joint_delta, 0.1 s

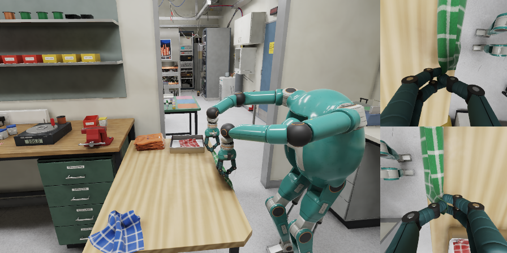R joints 87 43 -76 73 89 -83 47, 557 -153 100, 0 1 -100, 100 1 0, 0, tips 0 -2 141, 12 6 145, -12 6 144. L joints 88 42 -78 75 -90 81 -129, 547 132 90, 0 0 -100, -100 -1 0, 0, tips 0 0 140, 12 -8 145, -12 1 142. Torso joints 480. Base. Camera 831 1055 668, -11 -94 -32, -99 12 -2

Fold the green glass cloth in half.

R500497500494500500497500t500520487i500480489m500481490 L500498500494501500496500t500483488i500522488m500512493 B502500500
